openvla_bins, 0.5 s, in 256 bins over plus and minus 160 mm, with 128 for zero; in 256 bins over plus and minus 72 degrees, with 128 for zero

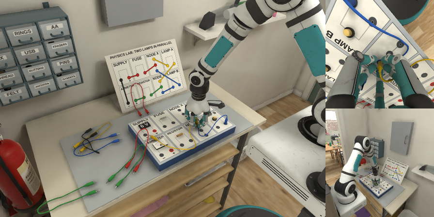R 155 65 1090, 4 76 65, -93 27 -26, 21, tips 0 -23 144, 18 -5 146, 10 14 146, -9 12 146, -16 -5 147. Base. Camera 811, 1 -77 -63

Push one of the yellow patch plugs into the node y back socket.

129 128 127 128 128 128 54 128 130 130 129 127 128 129 130 128 126 131 129 126 127 128 128 128 128
